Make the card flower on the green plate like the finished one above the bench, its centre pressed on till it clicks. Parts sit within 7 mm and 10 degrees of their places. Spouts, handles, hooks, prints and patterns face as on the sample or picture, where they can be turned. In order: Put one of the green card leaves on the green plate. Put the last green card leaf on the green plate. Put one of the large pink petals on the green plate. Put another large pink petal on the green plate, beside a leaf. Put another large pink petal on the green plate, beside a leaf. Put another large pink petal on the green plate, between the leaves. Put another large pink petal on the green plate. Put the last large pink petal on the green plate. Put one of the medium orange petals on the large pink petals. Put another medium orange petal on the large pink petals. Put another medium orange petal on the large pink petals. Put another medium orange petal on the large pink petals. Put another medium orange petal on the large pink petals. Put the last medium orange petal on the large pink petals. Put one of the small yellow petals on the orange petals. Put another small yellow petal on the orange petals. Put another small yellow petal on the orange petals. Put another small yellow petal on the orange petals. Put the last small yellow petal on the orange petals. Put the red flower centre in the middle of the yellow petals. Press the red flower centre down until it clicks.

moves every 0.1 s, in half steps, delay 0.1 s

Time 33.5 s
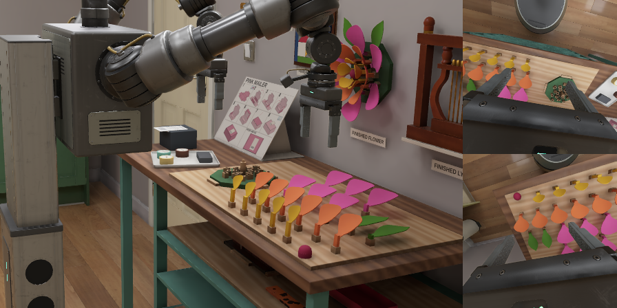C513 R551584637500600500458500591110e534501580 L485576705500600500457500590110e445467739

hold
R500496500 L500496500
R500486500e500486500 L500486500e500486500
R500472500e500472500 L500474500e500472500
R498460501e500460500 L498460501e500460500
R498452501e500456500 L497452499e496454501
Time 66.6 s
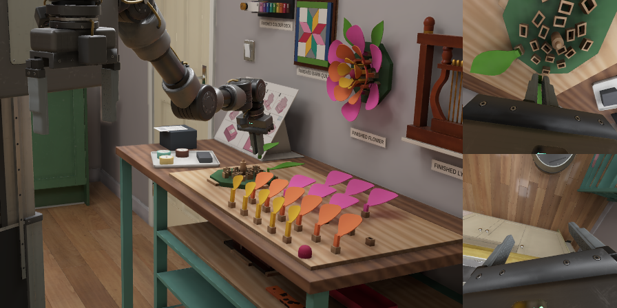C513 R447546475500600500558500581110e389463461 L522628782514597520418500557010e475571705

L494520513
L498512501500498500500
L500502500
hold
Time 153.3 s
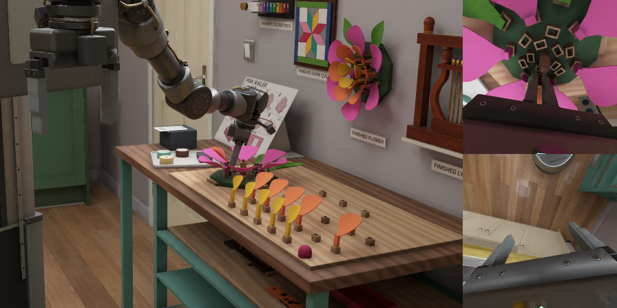C513 R447546474500600500558500581110e389463461 L501634769471596502494500400010e471571707

hold
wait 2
L500504500500500500507
hold
hold
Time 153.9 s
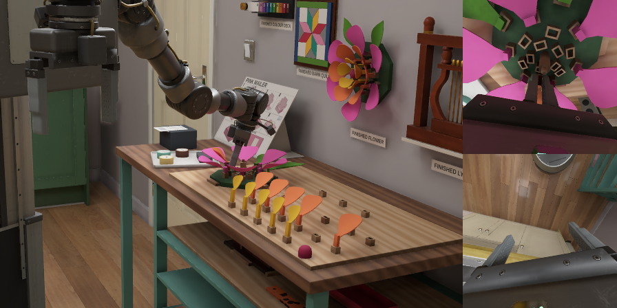C513 R447546474500600500558500581110e389463461 L501634769471596502494500400017e471571707

hold
hold
L497498499
hold
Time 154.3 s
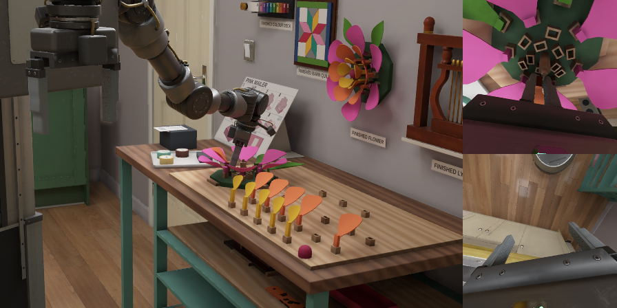C513 R447546474500600500558500581110e389463461 L501635769471596502494500400017e471571707

hold
hold
L506484500
L511466500500502500500
L512460498501514502500
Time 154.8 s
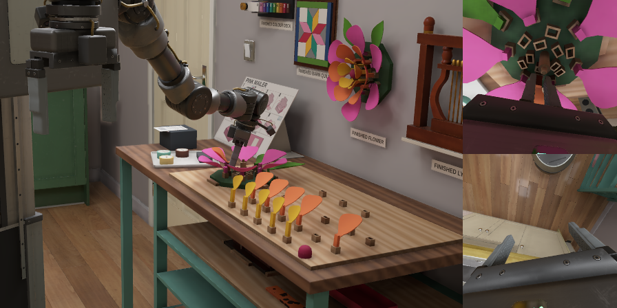C513 R447546475500600500558500581110e389463461 L502633769471596502494500400017e471571708

L509466495501526504505
L509472488503534503500
L511472483504538505500
L510476475505538507500
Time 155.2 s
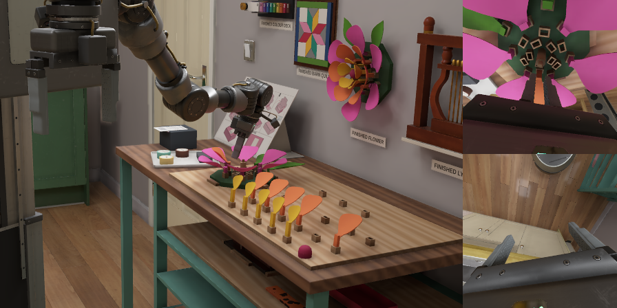C513 R447546474500600500558500581110e389463461 L504626767471595509475501403022e466574706

L511478473506538506500
L509482467508538505500
L511484464508538505500
L509486461508538505500e467526480
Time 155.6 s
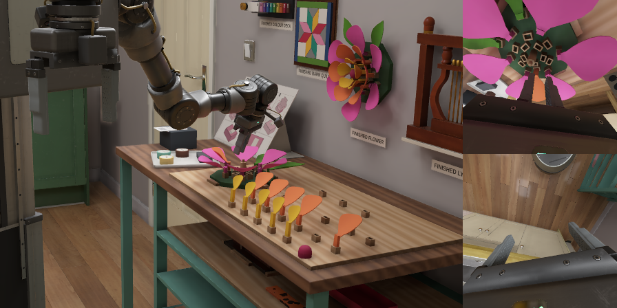C513 R447546474500600500558500581110e389463461 L507621761471593522449505414022e460579703

L510488456508538505500
L510488452510540505500
L511490449510538503500
L511492447508538504500
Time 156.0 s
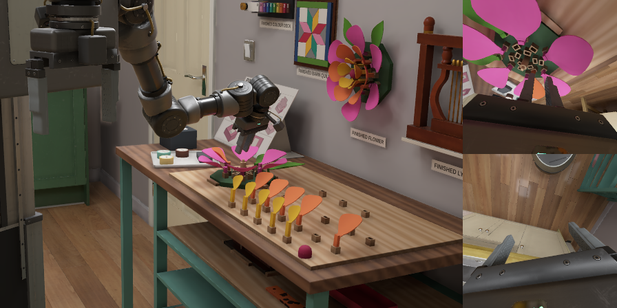C513 R447546474500600500558500581110e389463461 L509618752476590537427508432022e452583700

L509492443508538504500
L510492439507538502500
L509492437504538501500
L510494433504538501500
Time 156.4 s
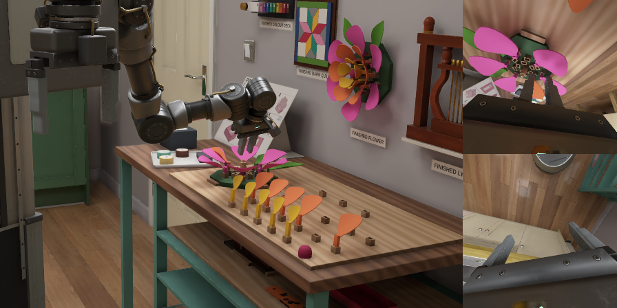C513 R447546474500600500558500581110e389463461 L511617740486587547411510455022e444586696

L509494431504538501500
L508496429503538501500
L510496428501538502500
L511496426498538501500e482516468
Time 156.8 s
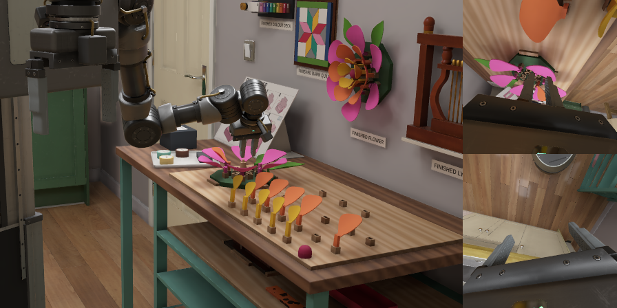C513 R447546474500600500558500581110e389463461 L513616725499586551402510481022e438588693

L511498426496538501500e485518465
L511498424497536503500e489518464
L511498426497536503500e493516464
L516500426493536505500e498518460
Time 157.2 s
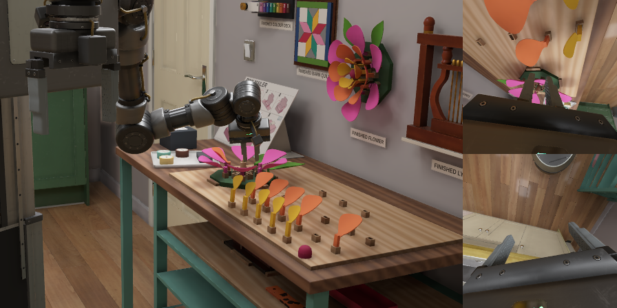C513 R447546474500600500558500581110e389463461 L515615710511586549401508507022e436592686

L517502430493536505500e503518456
L518502432491534505500e508520450
L519504434491534505500e513518447
L522504437490534508500e518518445
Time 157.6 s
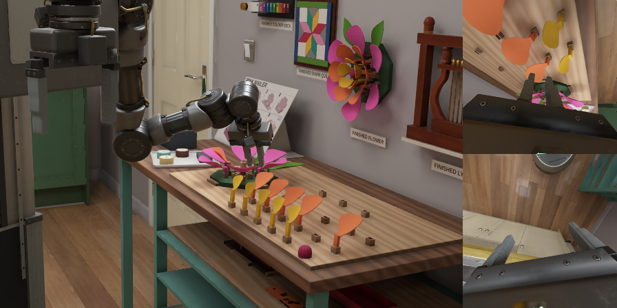C513 R447546474500600500558500581110e389463461 L519615695519589540405506532022e437595677

L523506439490534508500e521516441
L524508442491534510500
L523512447491534510500
L523514451491534510500
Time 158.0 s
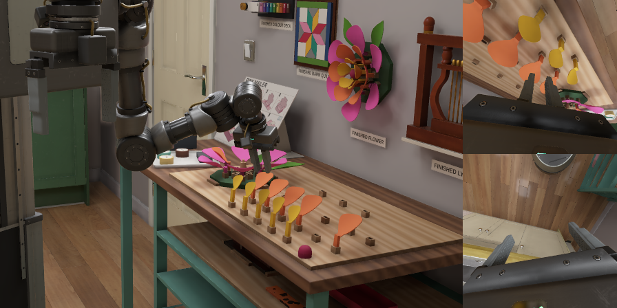C513 R447546474500600500558500581110e389463461 L524616683522593529416503554022e442598665

L522520456491534512500
L522526460493534511500
L519530465493536511500
L518536474493536511500
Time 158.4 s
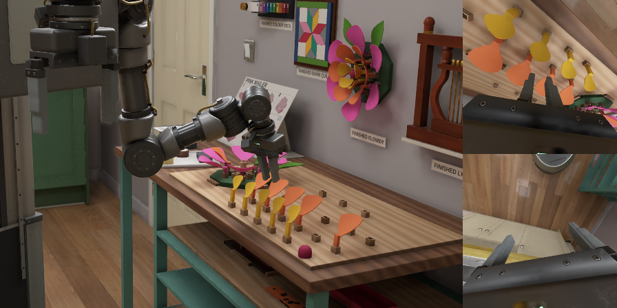C513 R447546474500600500558500581110e389463461 L528621674521596518431501573022e447599656

L519542481493534511500
L515544488497528510500
L511540494498524507500
L506530498499516503500
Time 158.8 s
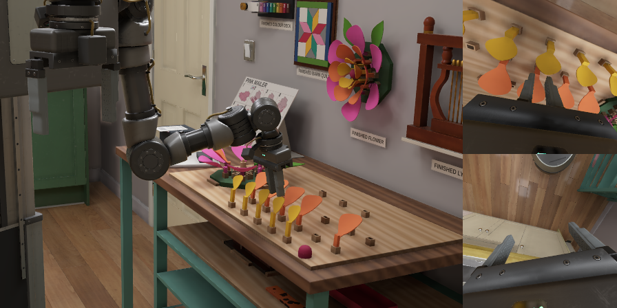C513 R447546474500600500558500581110e389463461 L532630670517598511450499586022e450599651

L503518501498508501500
L501508502
L500502500
L500500500500500500500
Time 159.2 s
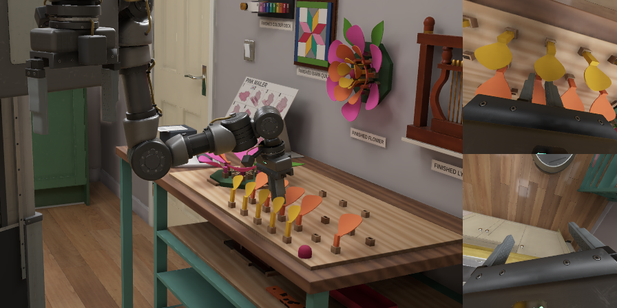C513 R447546474500600500558500581110e389463461 L532633670516598509455500589022e450599650

hold
hold
L501510502
L503520501502502499500
L503522501
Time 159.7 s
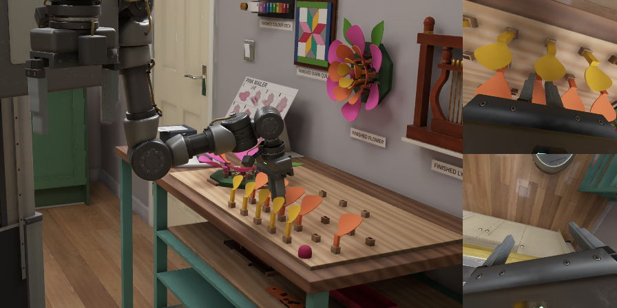C513 R447546474500600500558500581110e389463461 L533634670516598509455500589022e450599651

L503516503502500499496
L503510501
L502506499
L502502499499500498496
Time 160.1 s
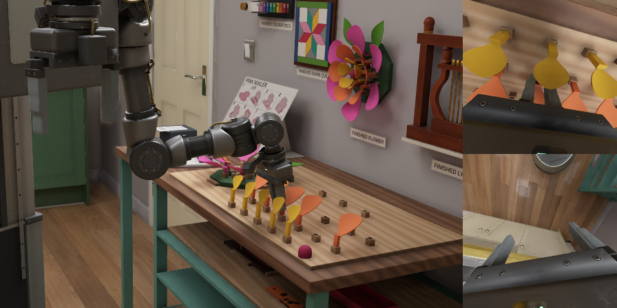C513 R447546474500600500558500581110e389463461 L533638671517598510455499589018e449599652

hold
L500500500500500500497
hold
L498500501500500500497
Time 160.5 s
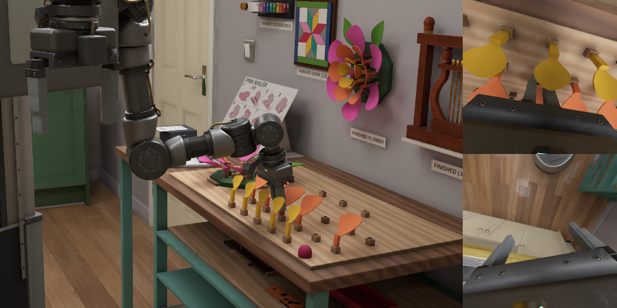C513 R447546474500600500558500581110e389463461 L533638670517598510455499589013e449599652

hold
L500500500498500501497
hold
hold
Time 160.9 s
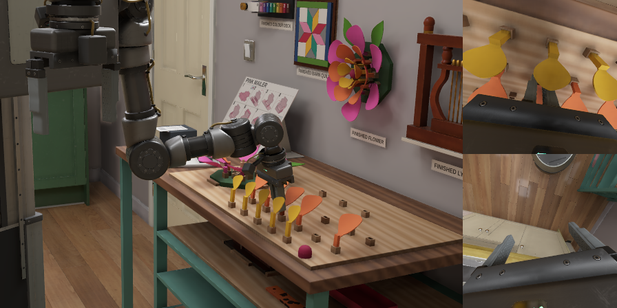C513 R447546474500600500558500581110e389463461 L533638671517598509455500589011e449599652

hold
hold
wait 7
L500490500
L501478502
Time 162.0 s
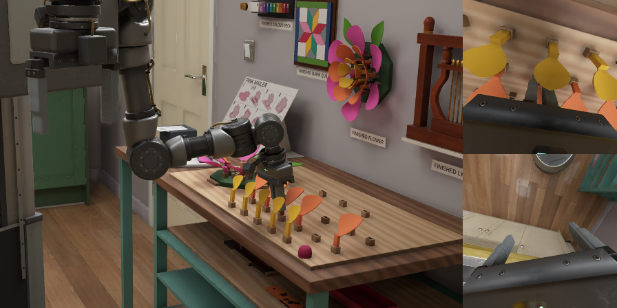C513 R447546474500600500558500581110e389463461 L533637671517598509455500589010e450599652

L503462501
L501454502502498499500
L500446511504488494500
L497444522507478489500
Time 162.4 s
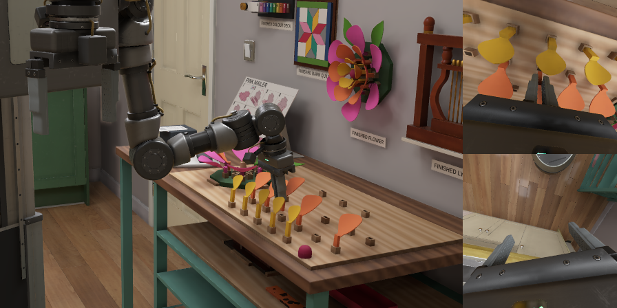C513 R447546474500600500558500581110e389463461 L534628671518598511452499588010e452599651

L489446540510470486500
L477450555510466486500e474500541
L468458575510464486500e471498542
L462464588509464488500
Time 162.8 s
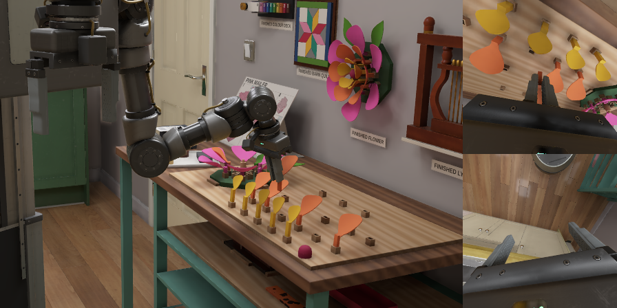C513 R447546474500600500558500581110e389463461 L530618682524594522433500575010e447599659

L461472597509464490500
L463476603508462493500
L465482608507460495500
L468486612506460498500
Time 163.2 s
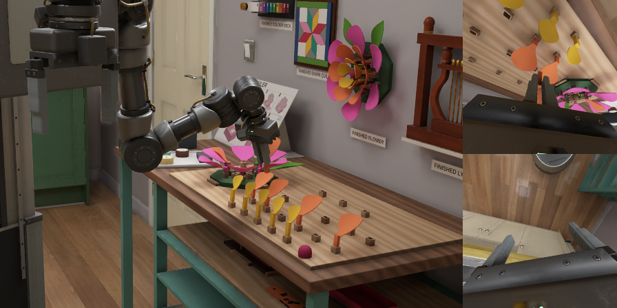C513 R447546474500600500558500581110e389463461 L522613703522592534416500554010e442597670

L472490610504460499500
L475492609502460499500
L478494610501460502500
L479498612499460503500
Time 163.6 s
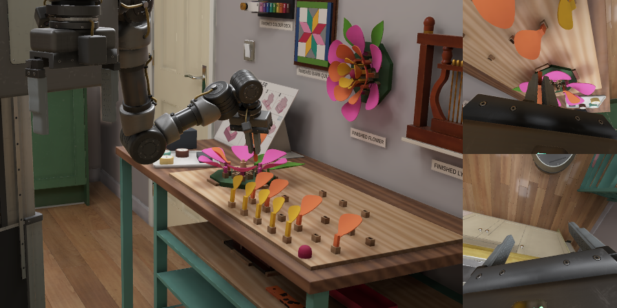C513 R447546474500600500558500581110e389463461 L516611726511591540404500528010e444594680

L481502611496460501500
L481504611494462500500
L481508611494462500500
L482512609492464501500
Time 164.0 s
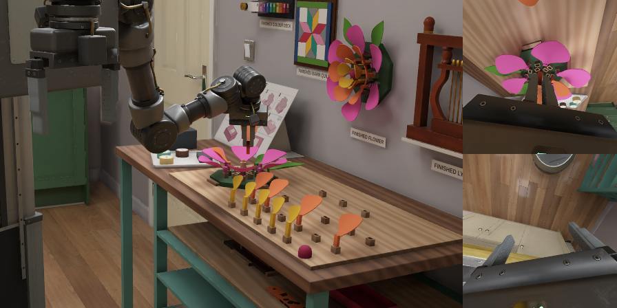C513 R447546474500600500558500581110e389463461 L512612749500593537400500500010e451589691

L481520607491462499500
L481526600490462497500
L483536587490464497500
L487542569492466496500
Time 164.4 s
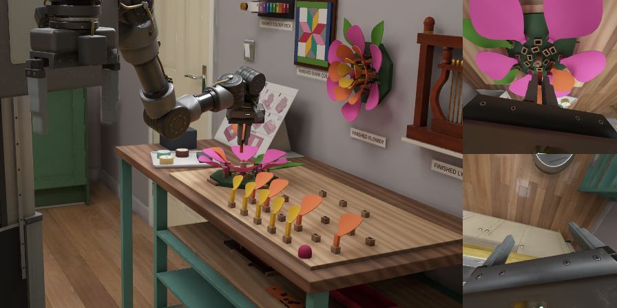C513 R447546475500600500558500581110e389463461 L508617770492595529404500473010e459581701

L491546546495470498500
L496544523497476499500
L497534510499484498500
L499524503
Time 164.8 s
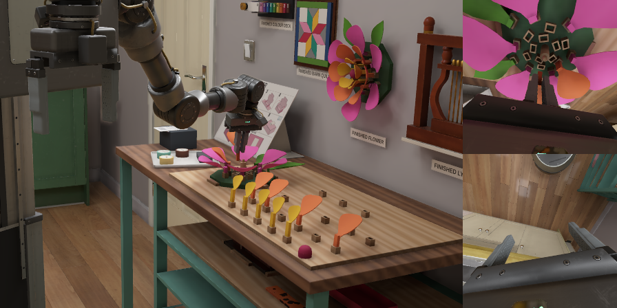C513 R447546475500600500558500581110e389463461 L507626777488596524410500457010e463577704

L500512500500498500500
hold
hold
hold
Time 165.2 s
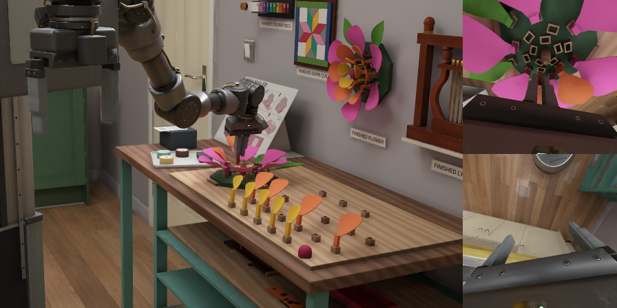C513 R447546474500600500558500581110e389463461 L507628777488596524410500456010e464576704

hold
L497504499
L496512499497500499500
L496522499
L500526500
L500526500
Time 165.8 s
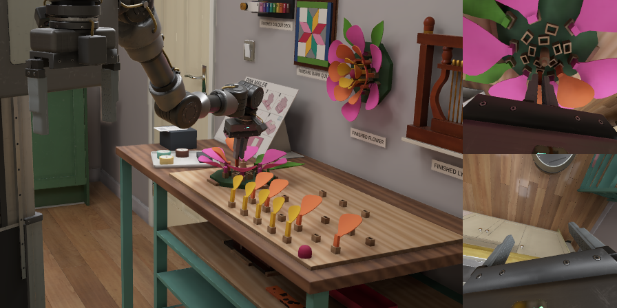C513 R447546474500600500558500581110e389463461 L506631777489597523410500456010e464577704

L500520500
L500514500
hold
hold
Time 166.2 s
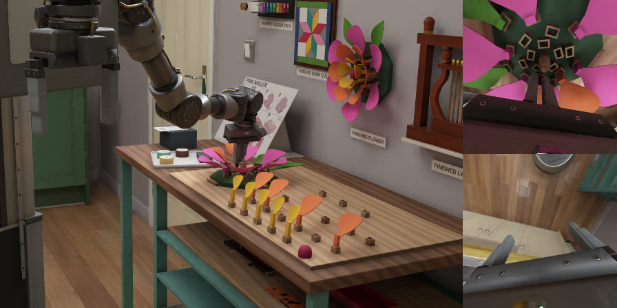C513 R447546474500600500558500581110e389463461 L506634777489597523410500456010e464577704

hold
hold
L500502500500498500507
hold
hold
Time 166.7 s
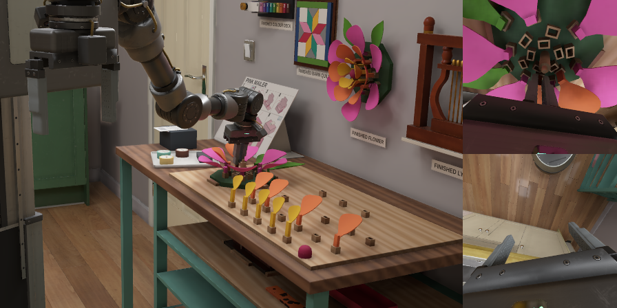C513 R447546474500600500558500581110e389463461 L506634777488597523411500455017e464577704

hold
hold
hold
L502482495
L505466490500502500500
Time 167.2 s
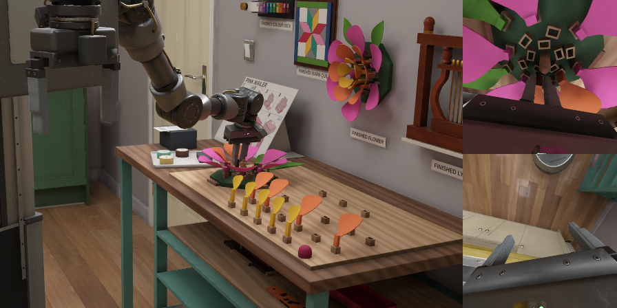C513 R447546474500600500558500581110e389463461 L506634776488597523411500455017e464577703

L505454485503512503500
L505452479508524504505
L506452464510532505500
L506456445513534506500
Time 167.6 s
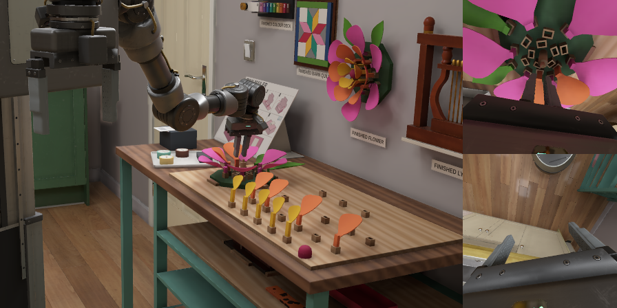C513 R447546475500600500558500581110e389463461 L508625773490596527406500465017e459580701

L505464426513534506500
L504470411511536507500
L503476401510536505500
L501482397508538504500e449532453
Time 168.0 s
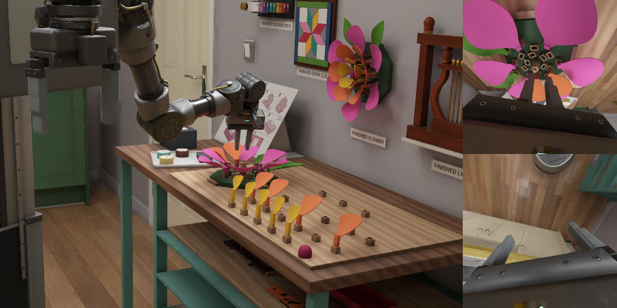C513 R447546474500600500558500581110e389463461 L509617757494592538401498490022e448587694

L499490398505538502500e457532445
L501494402503538501500e461530446
L501500408500538500500e465526445
L502506418500538500500e472524440
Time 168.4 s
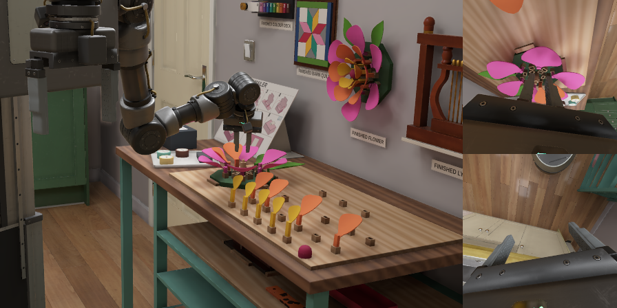C513 R447546474500600500558500581110e389463461 L509615737504591542401497516022e439593684

L504510428497540499500e479524435
L505514437496540499500e486522433
L505518443496540499500e495520427
L505520449496538501500e504518424
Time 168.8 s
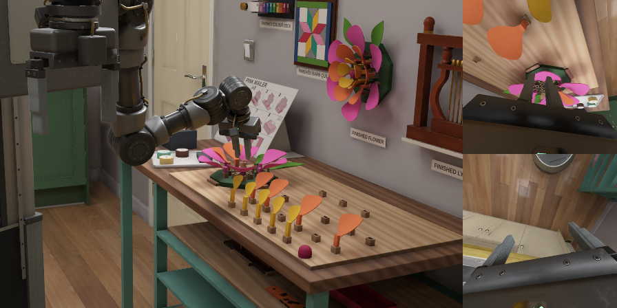C513 R447546474500600500558500581110e389463461 L510617722516591538410498544022e436597670

L505522456496538501500e514516421
L507524459494540502500e524512419
L508528463492540503500
L509530467493538505500
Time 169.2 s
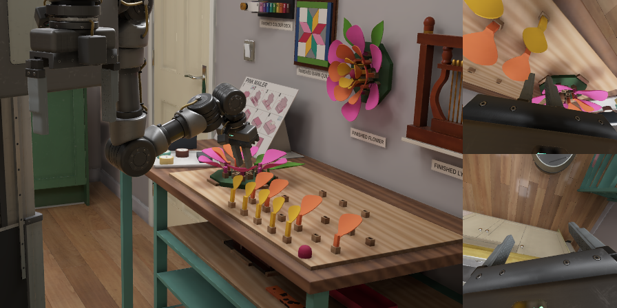C513 R447546474500600500558500581110e389463461 L511622713525593529426499567022e440600653

L509534471494538506500
L507534478494536506500
L507534485494532506500
L507532491495526508500
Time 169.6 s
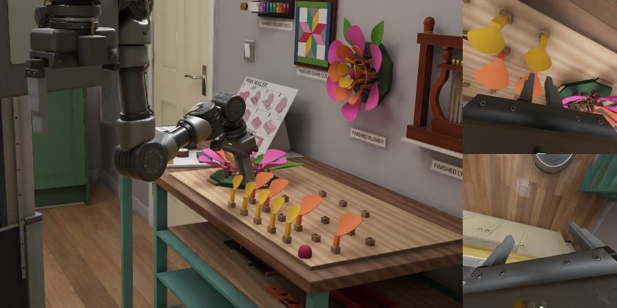C513 R447546474500600500558500581110e389463461 L513629707527595517446500584022e449599643

L505526496496518508500
L503518501498510505500
hold
hold
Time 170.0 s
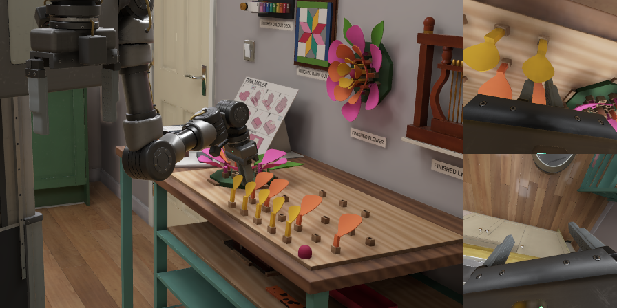C513 R447546474500600500558500581110e389463461 L514633707524596512456500590022e451599644

hold
hold
hold
L503508501
L505518502
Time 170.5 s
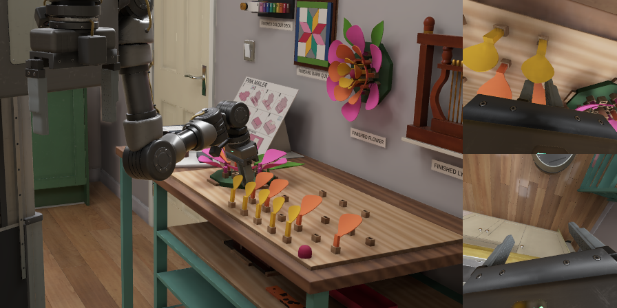C513 R447546474500600500558500581110e389463461 L514634707524596512456500590022e451599644

L505520502502500499500
L503516501502500499496
L503510501
L502506499
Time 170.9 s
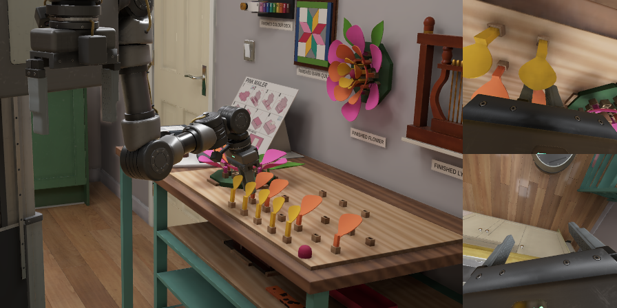C513 R447546474500600500558500581110e389463461 L515637707525596513456500590018e449599645

L500502500500500500496
hold
L500500500500500500497
hold
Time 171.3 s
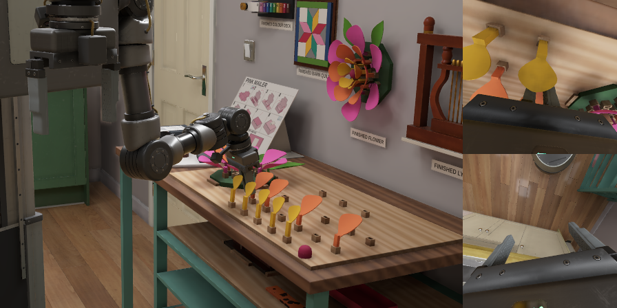C513 R447546474500600500558500581110e389463461 L515638707525596513456500590013e449599645

L500500500500500500497
L500500500500500500497
L501500502500500500497
hold
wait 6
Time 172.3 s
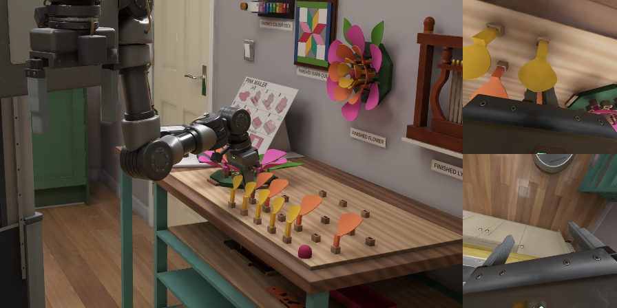C513 R447546474500600500558500581110e389463461 L515638707524596512456500590010e450599645

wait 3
L502490499
L503478501
L503464501
L503452503499500498500
L505442513503496490500
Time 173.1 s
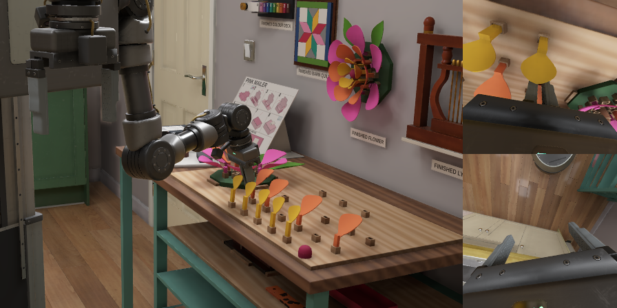C513 R447546474500600500558500581110e389463461 L515632707525596513456500590010e452599645

L508436529508492482500
L511436554511490477500
L511438579511490477500
L507448597510488481500
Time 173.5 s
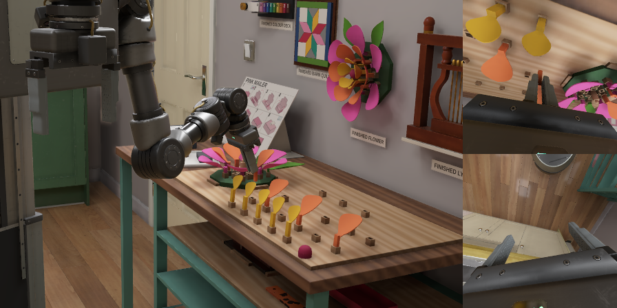C513 R447546474500600500558500581110e389463461 L517619715536591519451501587010e463597643

L506462606509486488500
L503474614506480494500
L499486615504476499500
L496496614501474504500
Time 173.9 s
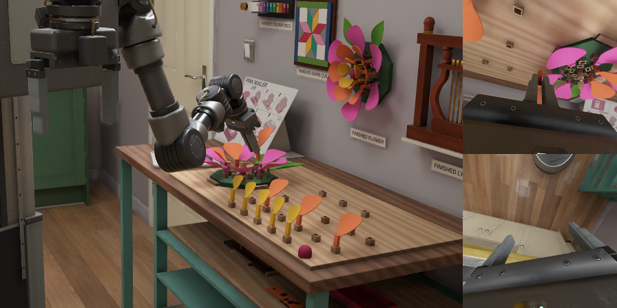C513 R447546474500600500558500581110e389463461 L518612737540587528441501581010e469594658

L496504612498472507500
L493514611495472510500
L492526607493474511500
L492536596491476510500
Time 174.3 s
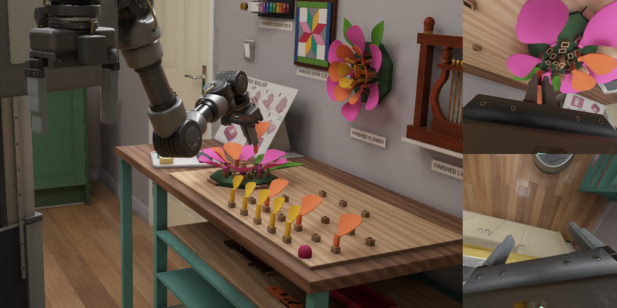C513 R447546474500600500558500581110e389463461 L517614760529590533427499568010e465589681

L492544577488480509500
L492546554489484506500
L494546532492486503500
L497538514496490501500
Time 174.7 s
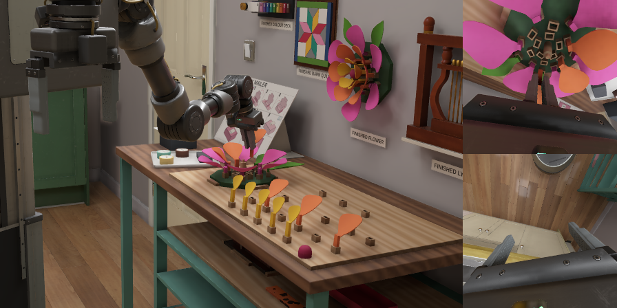C513 R447546475500600500558500581110e389463461 L516623775520593529418500558010e467583693

L497526503
L497514499
hold
L500500500500500500500
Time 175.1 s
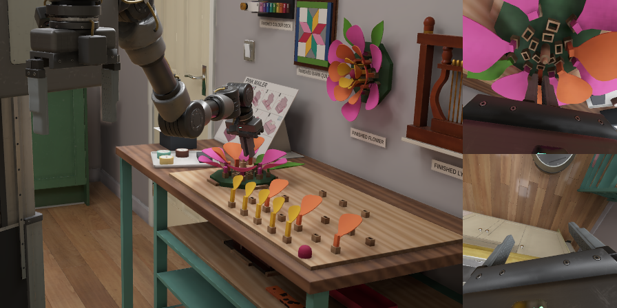C513 R447546474500600500558500581110e389463461 L516628776519594529417500555010e467583693

hold
hold
L500506500505500496500
L501512502512500491500
L500522500
